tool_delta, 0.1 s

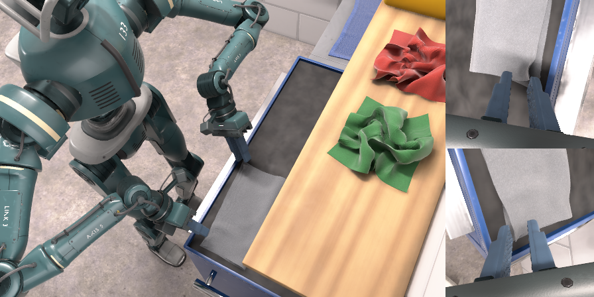R -170 981 348, 55 82 -14, 73 -55 -41, 19. L -63 983 547, 28 79 -55, -72 55 42, 20. Base. Camera 1417, -10 86 50, 99 12 0

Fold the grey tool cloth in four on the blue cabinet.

R501507486500500500504 L503492485500500500503 B500500500
